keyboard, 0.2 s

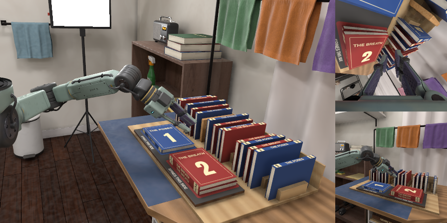R 85 374 846, 81 59 -5, 44 -55 71, 19. Base. Camera 526, 2 36 93, 100 -5 0

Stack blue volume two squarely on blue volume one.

> d9 r13 w31 k4 q7 j2
